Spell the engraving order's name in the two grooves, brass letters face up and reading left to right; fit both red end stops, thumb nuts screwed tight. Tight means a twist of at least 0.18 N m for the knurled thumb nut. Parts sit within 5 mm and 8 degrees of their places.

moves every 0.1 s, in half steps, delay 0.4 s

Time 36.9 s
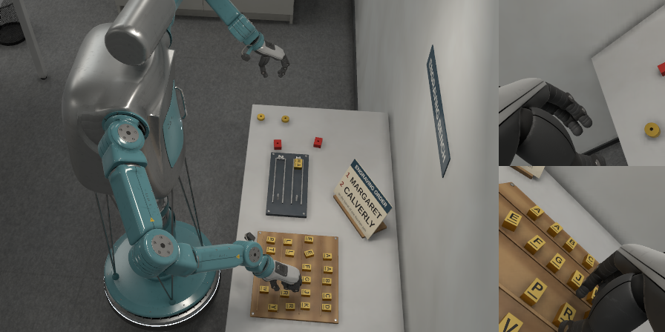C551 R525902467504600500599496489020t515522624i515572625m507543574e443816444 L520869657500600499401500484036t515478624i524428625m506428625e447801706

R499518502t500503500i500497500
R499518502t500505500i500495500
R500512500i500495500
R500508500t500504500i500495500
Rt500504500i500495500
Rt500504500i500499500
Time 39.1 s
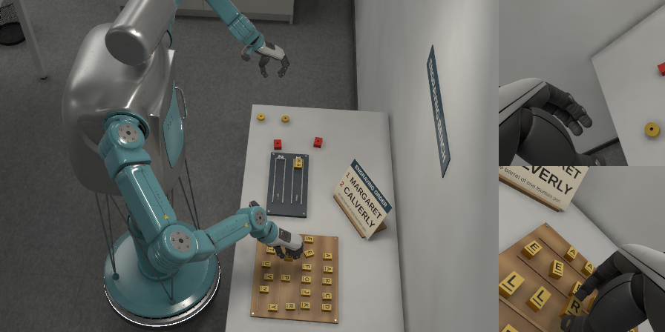C551 R529898499504600500599496489011t515529624i515564625m507544565e457824454 L520869657500600500401500484036t515478624i524428625m506428625e447801706

R514496611e553524578
R516496610e550520583
R517496612500498500500e546518589
R515498612e538516593
R514500611e531512597
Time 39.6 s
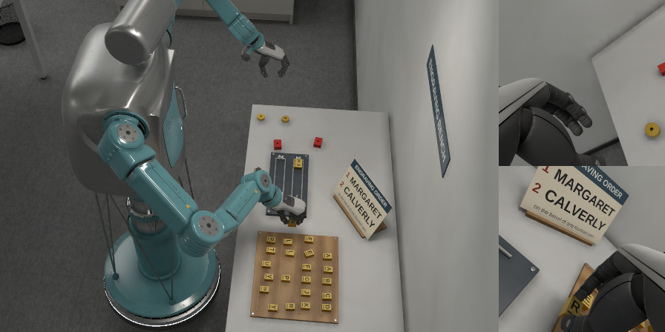C551 R532897526503600500599497490011t515529624i515564625m507545564e470829468 L520869657500600500401500484036t515478624i524428625m506428625e447801706

R514502609e524512601
R514506609e519510603
R514510602e510508602
R510512583e503504585
R507510557
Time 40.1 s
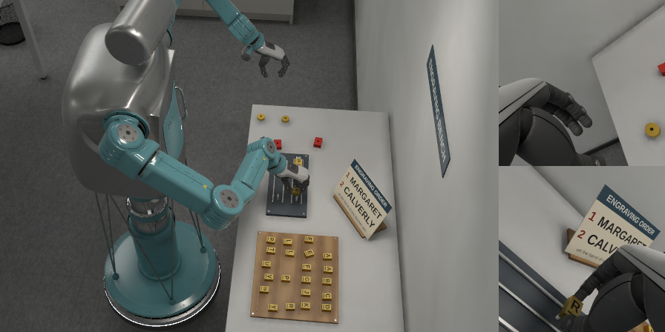C551 R537897556503600499599497490011t515529624i515564625m507545564e482834492 L520868657500600500401500484036t515478624i524428625m506428625e447801706

R502506529
R501502510
hold
hold
R501512498
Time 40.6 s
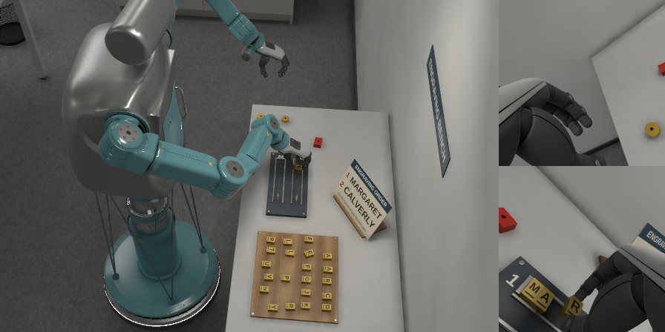C551 R540899580503600499599497490011t515529624i515564625m507545564e484835516 L520869657500600500401500484036t515478624i524428625m506428625e447801706

R501522498
R501522502
R502518506
R501514504
R499510504
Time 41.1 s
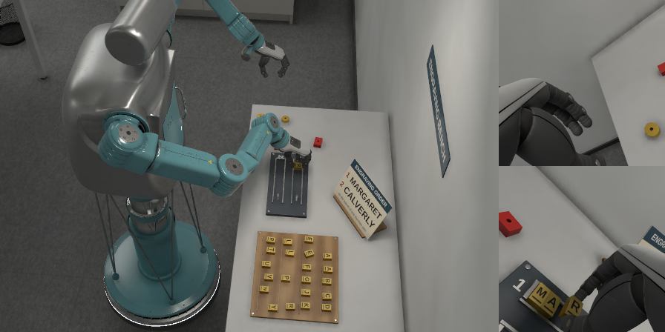C551 R540901581503600500599497490011t515529624i515564625m507545564e484836518 L520869657500600499401500484036t515478624i524428625m506428625e447801706

R501506502
hold
hold
R500500500t501509498i501490498m500500499
Rt500503499i500497499
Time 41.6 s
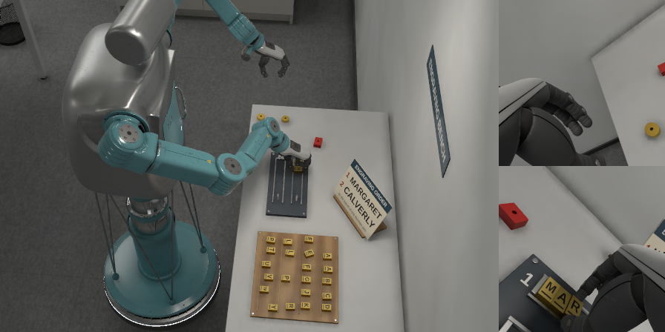C551 R540906582503600500599497491011t515529624i515564625m507545564e482838521 L520869657500600500401500484036t515478624i524428625m506428625e447801706

Rt500499500i500501500m500500501
R499496498t500499500m500500501
R500478487t500498500i500502500
R500460473t500498500i500502500
R501464439t500496500i500504500m500500502e512482428
R501476408i500504500m500499505e504484403
R500486389m499500506e495486393
R501492387m499500506e485486396
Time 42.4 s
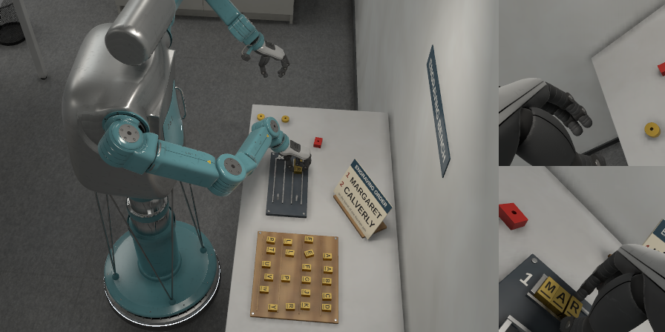C551 R540904581503600500599497491014t515527624i515566625m507545564e483837519 L520869657500600499401500484036t515478624i524428625m506428625e447801706

R501498387m500500502e478486400
R502500389m500500502e472486406
R499502387m500500502e467484412
R499504387e463482417
R501506387m500500502e459480425
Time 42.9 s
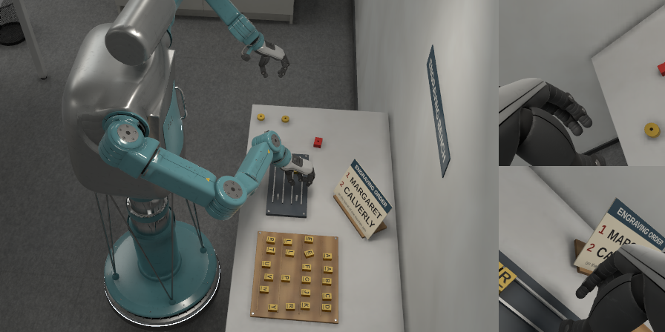C551 R540897554504600500599496491020t515523624i515571625m506544571e481833489 L520869657500600499401500484036t515478624i524428625m506428625e447801706

R502506389m500500502e458478431
R502504389e458478435
R500504389e455478442
R501504387e457476448
R499506387e459476454
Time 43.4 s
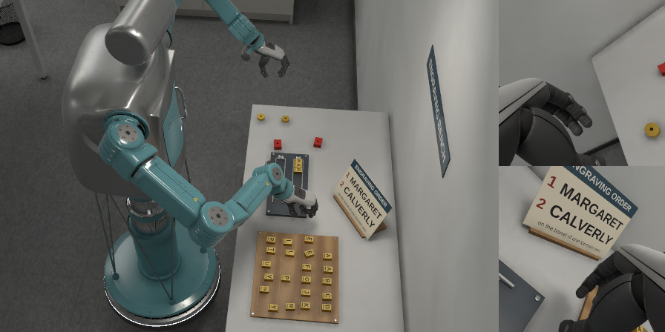C551 R541898524504600500599496491020t515523624i515571625m506544573e471828468 L520868657500600499401500484036t515478624i524428625m506428625e447801706

R500506389e463480461
R502506397e468482470
R501514420e478490484
R501520448
R501516475
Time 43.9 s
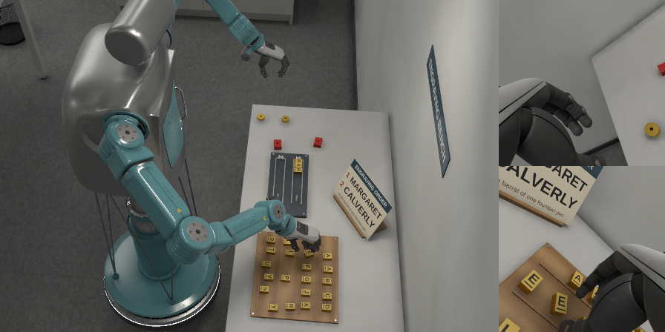C551 R541899496503600500600497491020t515523624i515571625m506544574e462823456 L520869657500600499401500484036t515478624i524428625m506428625e447801706

hold
hold
hold
hold
R499508502
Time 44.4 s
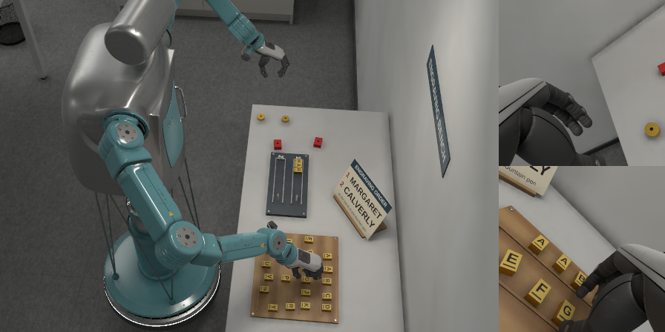C551 R541903478503600500600497491020t515523624i515571625m506544574e457821452 L520869657500600499401500484036t515478624i524428625m506428625e447801706

R497518505500498500500t500502500i500497500
R499518504t500504500i500495500
R501514502i500495500
Rt500504500i500495500
R500504500t500503500i500495500
Rt500501500i500494500
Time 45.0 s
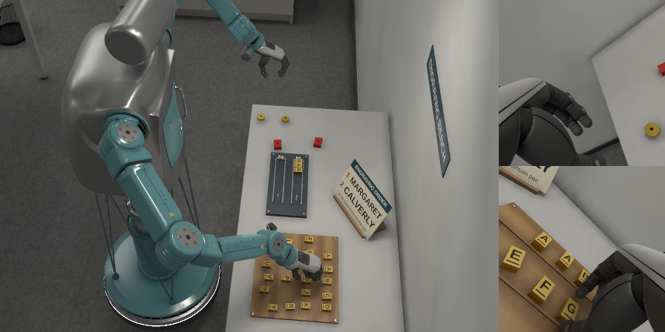C551 R541905479503600500600497491018t515524624i515570626m506544574e457822453 L520869657500600499401500484036t515478624i524428625m506428625e447801706

Rt501503499i501495498
Rt501508498i501491497m500500497
Rt501513497i502488496
Rm500500497
Rt501513497m500500497
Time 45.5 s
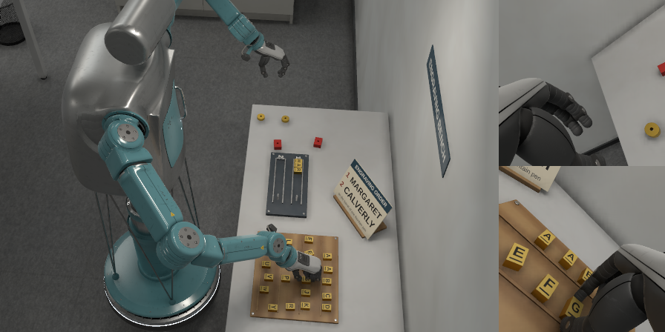C551 R541906479504600500600496491013t515526624i515564626m506544574e457823454 L520869657500600499401500484036t515478624i524428625m506428625e447801706

R501490502m500500497
R500470508m500500497
R501460531
R499466567m500500497
R499478594e527506519
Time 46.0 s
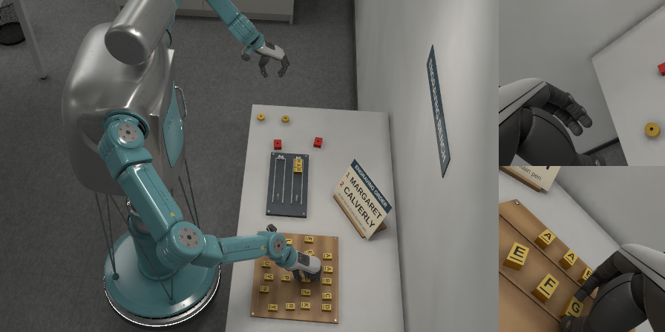C551 R541906479503600500600497491011t515528624i516564625m506544569e457823453 L520869657500600499401500484036t515478624i524428625m506428625e447801706

R498488605e536512529
R499494607m500500497e539518538
R499494609e539522547
R499494609e541522552
R499496609e542522556
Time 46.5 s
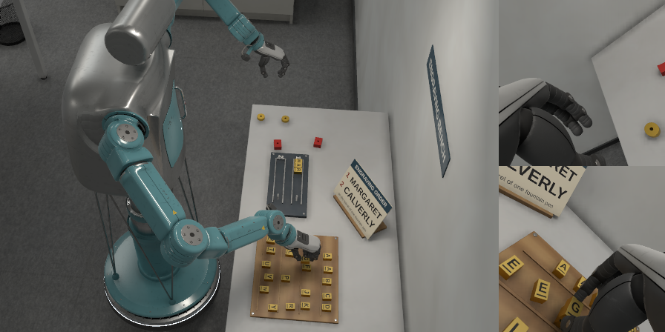C551 R540899497503600500600497491011t515528624i516564625m507544566e462823456 L520869657500600500401500484036t515478624i524428625m506428625e447801706

R499498607e541522561
R497496607e539520568
R497496607e536518573
R499496609e536516579
R499498607e531516583
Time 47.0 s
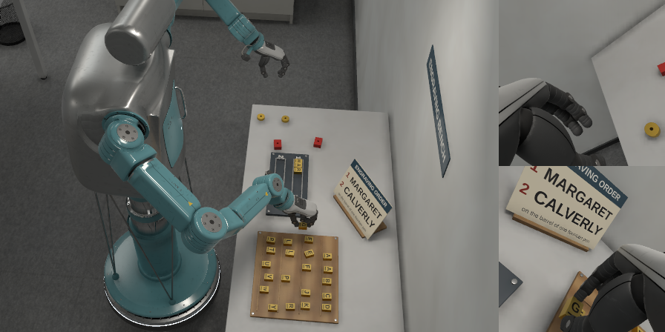C551 R540897523503600500600497491011t515528624i516564625m507544563e471828467 L520869657500600500401500484036t515478624i524428625m506428625e447801706

R499500607e527514588
R499504607502500499500e521514592
R498508605e514512594
R497510589e507510586
R499512565e501508566
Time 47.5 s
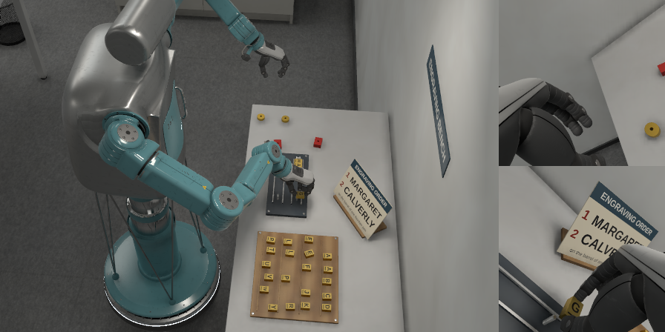C551 R540897552503600500600497491011t515528624i516564625m507544563e481832488 L520869657500600500401500484036t515478624i524428625m506428625e447801706

R499510540e500506542
hold
hold
R500500500
hold
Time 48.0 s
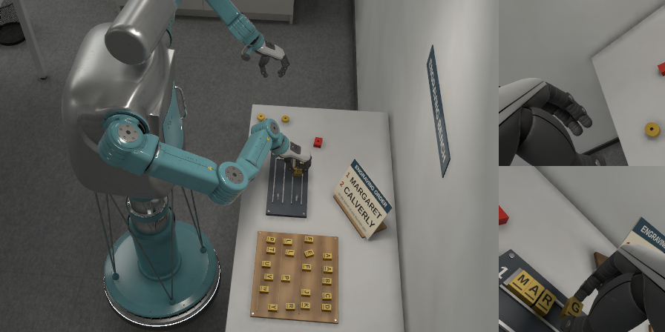C551 R539899576503600500600497491011t515528624i516564625m507544563e484836512 L520869657500600500401500484036t515478624i524428625m506428625e447801706

hold
R500510500
R502522499500502500500
R501524502
R501518504
R501514504
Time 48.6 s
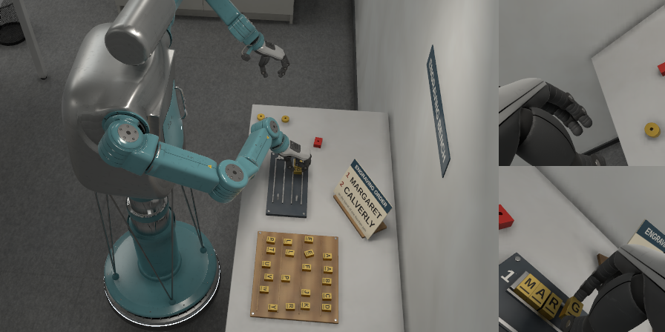C551 R539900577504600500600497491011t515528624i516564625m507544563e484836513 L520869657500600499401500484036t515478624i524428625m506428625e447801706

R501510504
R501506502
hold
hold
R500500500t501506499i501494499
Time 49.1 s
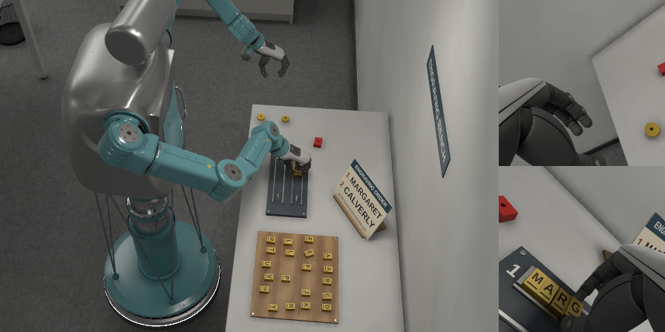C551 R540905577503600500599497490011t515528624i516564625m507544563e482838515 L520869657500600500401500484036t515478624i524428625m506428625e447801706

Rt500499500i500499500
Ri500501500
R500496500t500498500i500501500
R502480493t500498500i500502500
R504464480t500497500i500502500
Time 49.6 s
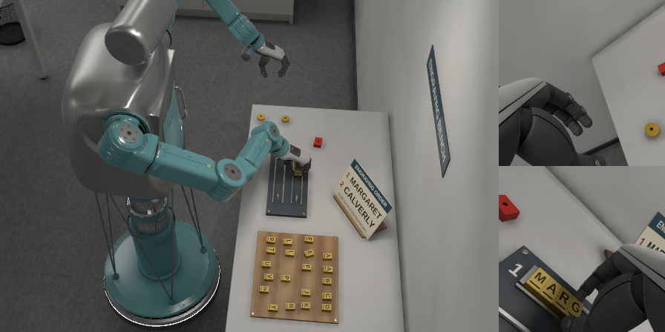C551 R540905577503600500599497490013t515527624i515565626m507544563e482838516 L520869657500600499401500484036t515478624i524428625m506428625e447801706

R512464448t500497500i500505500m500500502
R518474420m500500506e507480425
R522484406500498500500e502478418
R522492401m500500506
R522496401500498500500m500500505
R524500401500496500500m500500504
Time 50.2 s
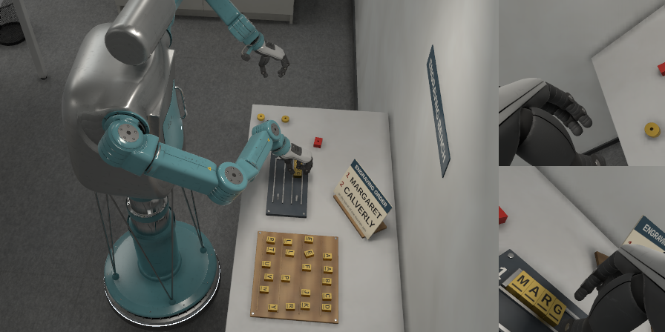C551 R541899570504600500599496490018t515523624i515569626m507544564e484835505 L520869657500600499401500484036t515478624i524428625m506428625e447801706

R524504401e482482434
R522506399498498501500m500500502e482480439
R522504399498498501500e479482444
R522504401500496500500e478484448
R524504401e478484454
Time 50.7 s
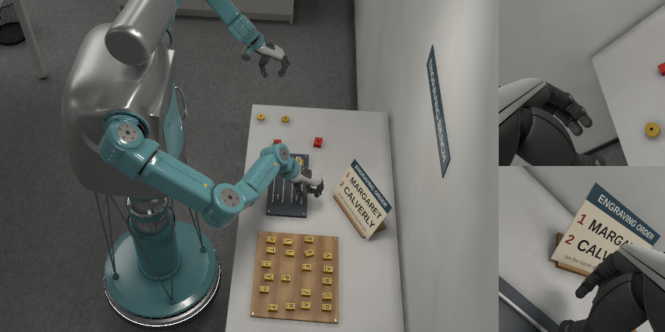C551 R548897543504600500600496493020t515523624i516571626m507544573e480831484 L520869657500600499401500484036t515478624i524428625m506428625e447801706

R523506401500498500500e480486462
R523506403500498500500e484486467
R521510410500498500500
R515516433500498500500
R508518458
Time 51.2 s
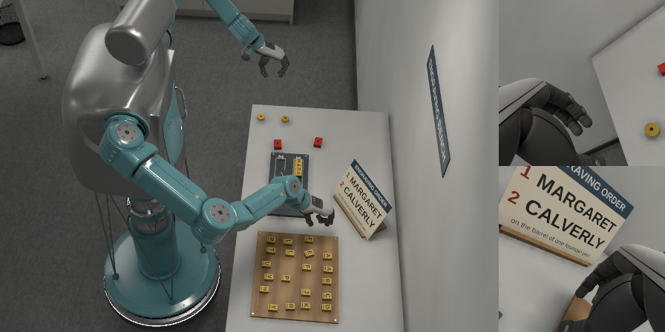C551 R554899516504600500600496496020t515523624i516571626m507544574e475826471 L520868657500600499401500484036t515478624i524428625m506428625e447801706

R503514482
hold
hold
hold
R501510502
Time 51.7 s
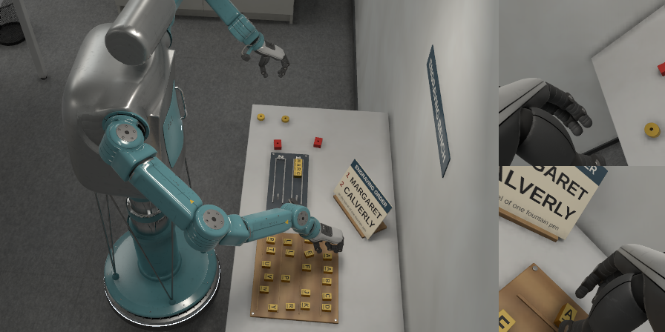C551 R558902498504600500600496497020t515523624i516571626m507544574e472826468 L520869657500600499401500484036t515478624i524428625m506428625e447801706

R501518502500502500500t500502500i499496500
R500518500t500505500i499494500
R499514498i500494500
R500510500t500504500i500493500
Rt500504500i500496500
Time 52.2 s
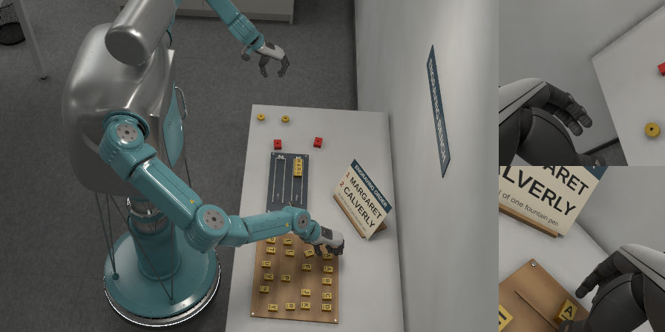C551 R558904499504600500600496497019t515523624i515570626m507544574e473827469 L520869657500600500401500484036t515478624i524428625m506428625e447801706

Rt501502500i501495499
Rt501507498i502491497m500500498
Rt501512497i502487496m500500497
Rt501513497i502487496m500500497
R500498500t501514496i502487496m500500497
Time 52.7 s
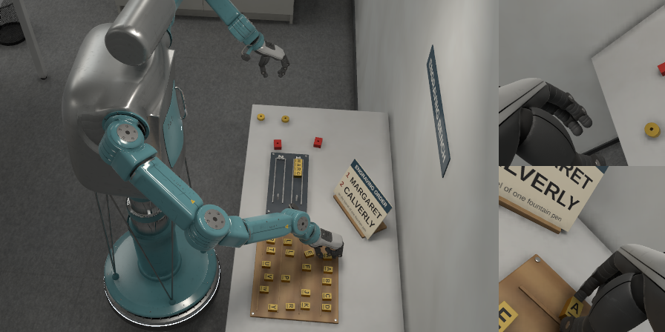C551 R558906498504600500600496496012t515527625i515565626m507544574e473828470 L520869657500600499401500484036t515478624i524428625m506428625e447801706

R497480505m500500497
R496462516m500500497
R489460547t501513497m500500497
R480470579500502500500e512494511
R474482602m500500497e518502526
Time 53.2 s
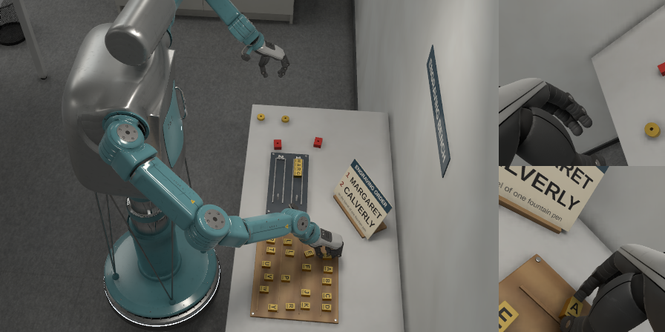C551 R558905499504600500600496496011t515528624i516563626m507544570e472827469 L520869657500600499401500484036t515478624i524428625m506428625e447801706

R473490606500502500500e521510535
R473494606m500500497
R473494606501502502500
R472494607501504502500
R472496607500504500500t502514496m500501498e523516564
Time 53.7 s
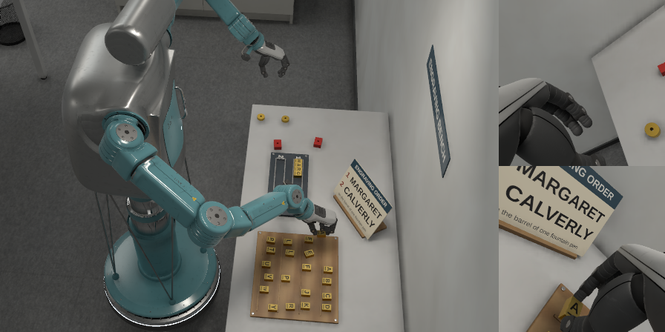C551 R553898520504600500600496495011t515527624i516563626m507544566e475827473 L520869657500600499401500484036t515478624i524428625m506428625e447801706

R473496606e523512570
R473498606500502500500e521514575
R472504602e515518579
R475510597500502500500e510518581
R481514577e504514568
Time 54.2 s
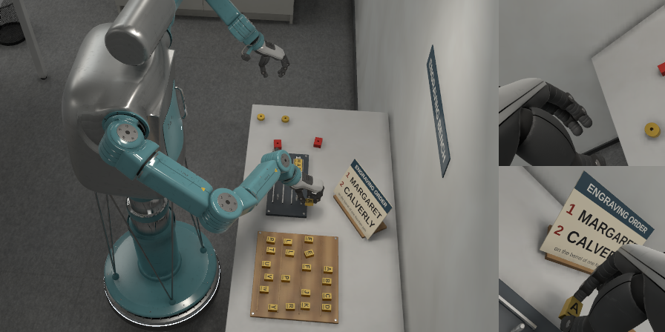C551 R545897548504600500600496493011t515528624i516563626m507545563e481831489 L520868657500600500401500484036t515478624i524428625m506428625e447801706

R486516552
R493510525
hold
hold
R500500500
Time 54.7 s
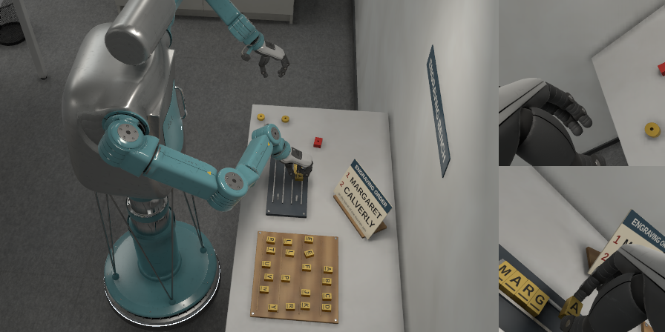C551 R540899571503600500600497491011t515528624i516563626m507545562e484836507 L520869657500600500401500484036t515478624i524428625m506428625e447801706

R500502500
R500510500
R500518500500502500500
R501520502
R502518506
R500514506
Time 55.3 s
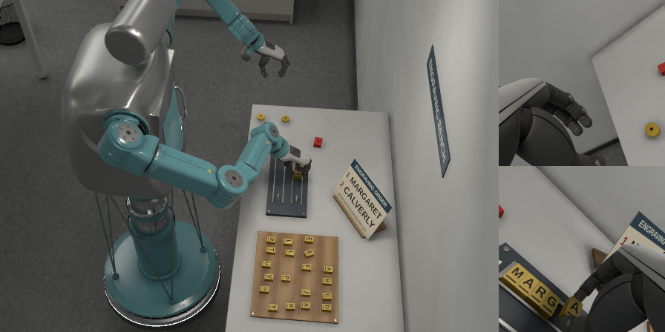C551 R539901572503600500600497491011t515528624i516563626m507545562e483836508 L520869657500600499401500484036t515478624i524428625m506428625e447801706

R499512504
hold
R500502500
hold
hold
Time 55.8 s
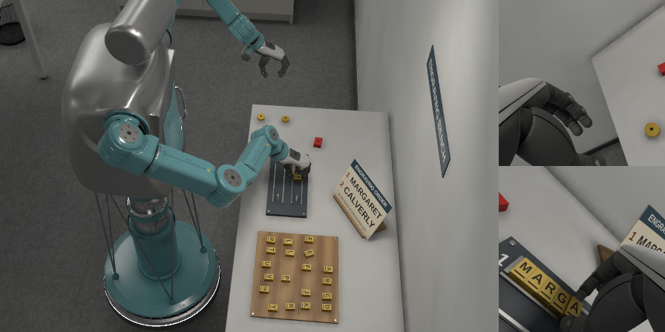C551 R539905573503600500599497490011t515528624i516563626m507545562e482838511 L520869657500600500401500484036t515478624i524428625m506428625e447801706

Rt501507498i501493498
R500498500t499500500i500499500
Rt500499500i500501500
R499494498t500498500i500501500
R499476490t500498500i500502500
R498458473t500498500i500502500
R494462439t500496500i500506500m500499504e505478432
R491476407t500497500m500499506e495480407
R490490390m499500507e483484396
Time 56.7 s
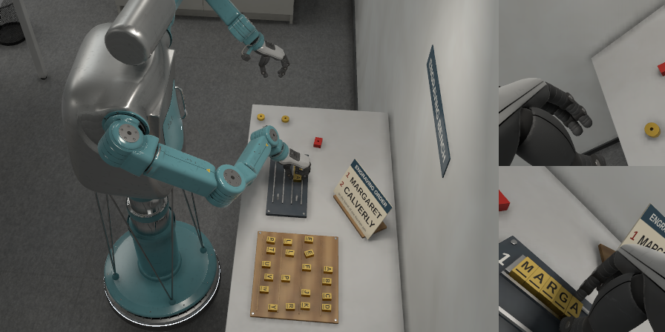C551 R539904572504600500599497490015t515526624i516566626m507545562e482838509 L520869657500600499401500484036t515478624i524428625m506428625e447801706

R489498388t500501500i499499499m499500506e474486399
R489500388500498500500m500500506e465484404
R489502388500496500500m500499504e460480408
R489504386t500501500i500499500m500500502e455478413
R489504386499498502500m500500501e451476421
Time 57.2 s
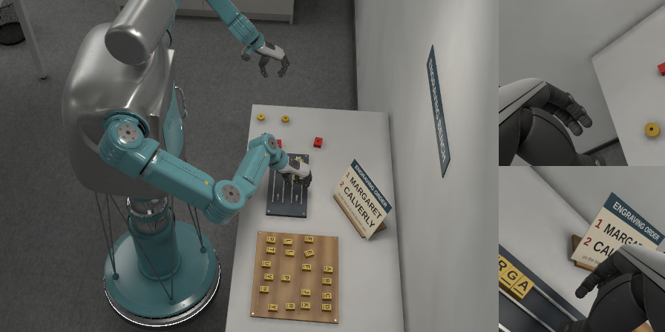C551 R537897551504600500599496490021t515522624i516571626m506544569e480833486 L520869657500600499401500484036t515478624i524428625m506428625e447801706

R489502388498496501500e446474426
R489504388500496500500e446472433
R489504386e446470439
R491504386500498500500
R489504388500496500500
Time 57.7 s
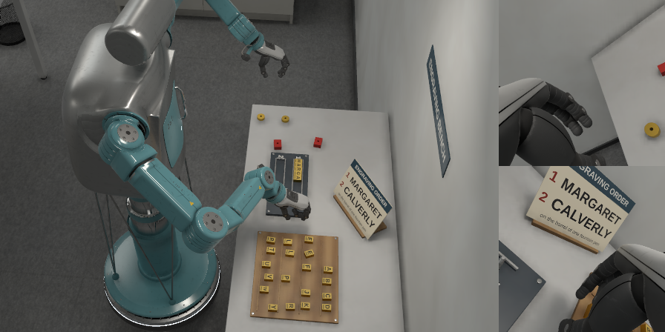C551 R534898521504600500600496493018t515524624i515570625m506543574e467827463 L520868657500600499401500484036t515478624i524428625m506428625e447801706

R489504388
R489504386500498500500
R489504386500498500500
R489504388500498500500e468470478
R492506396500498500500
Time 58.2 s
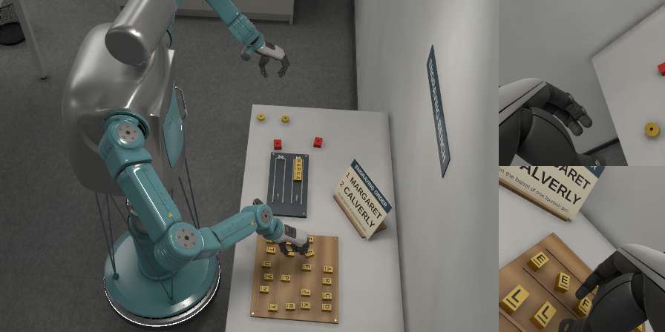C551 R531899491504600500600496496018t515524624i515570625m506543574e452820449 L520869657500600499401500484036t515478624i524428625m506428625e447801706

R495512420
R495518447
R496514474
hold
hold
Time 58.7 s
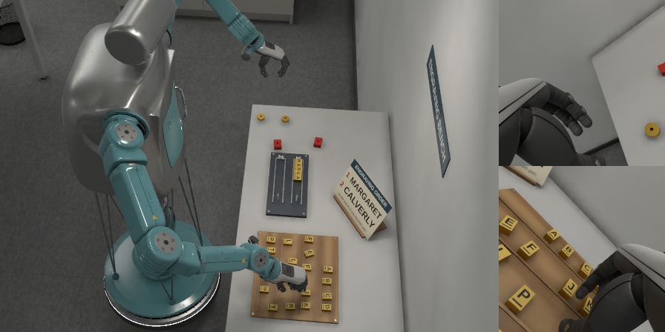C551 R529900462504600500600496498018t515524624i515570625m506543574e444813444 L520868657500600499401500484036t515478624i524428625m506428625e447801706

hold
R500500500
R500502500
R501510502
R501518504t500502500i500498500
R501518504t500504500i500496500
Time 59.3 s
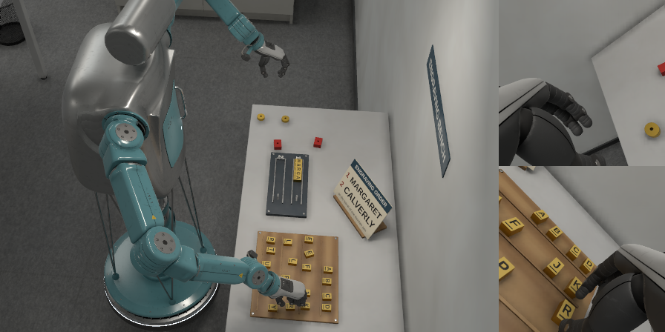C551 R528902457504600500600496498018t515524624i515570625m506543574e444814444 L520869657500600499401500484036t515478624i524428625m506428625e447801706

R501514502t500504500i500496500
Rt500504500i500496500
R499504498t500504500i500495500
Rt500502499i500497499
R500502500t500507498i501493498m500500498
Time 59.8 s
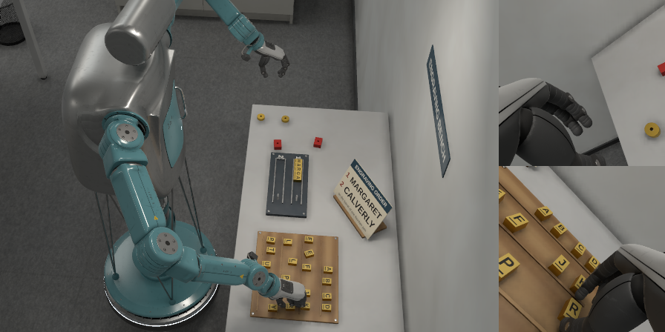C551 R528906457504600500600496498013t515527624i515567625m506543574e445816445 L520869657500600499401500484036t515478624i524428625m506428625e447801706

Rt501511497i502489497m500500497
Rt501512497i502488497m500500497
R501496502t501512497m500500497
R500480506m500500497
R501464516m500500497
R504464549m500500497
R508474583
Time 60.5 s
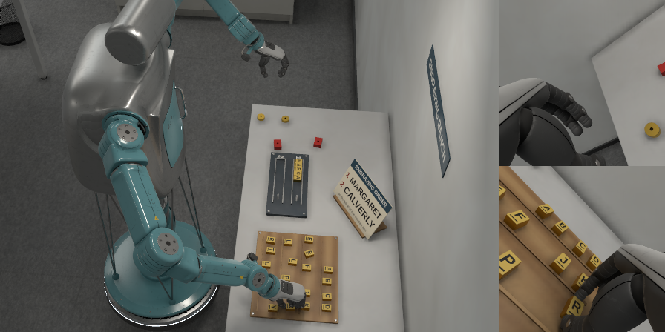C551 R528907457504600500600496498011t515529624i516565625m507543571e446816445 L520869657500600499401500484036t515478624i524428625m506428625e447801706

R512486603500502500500m500500497e525514513
R511492607e537518520
R512494609500502500500e544522527
R510496610m500501498
R510498610500502500500
